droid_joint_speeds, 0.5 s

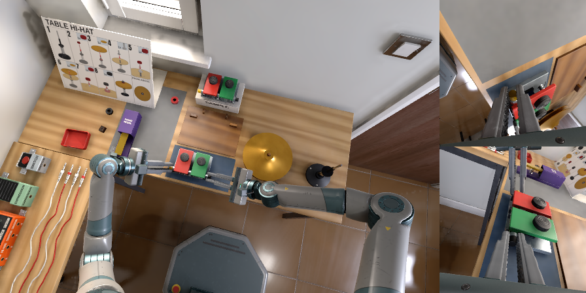R joints 68 23 -116 106 -4 -12 -127, 469 142 31, 10 86 -51, 98 1 21, 13. L joints -4 25 18 113 69 -95 -93, 467 315 27, 30 -63 -72, 93 1 38, 13. Torso joints 753. Base. Camera 313 74 1051, 27 6 -96, 25 -97 1

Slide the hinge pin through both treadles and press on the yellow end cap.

[0.05, 0.04, -0.01, 0.06, 0.01, -0.01, 0.01, 0.82, 0.01, 0.02, 0.04, 0.04, 0.03, -0.05, 0.03, 0.78, 0.002, 0.000, 0.000, 0.000]
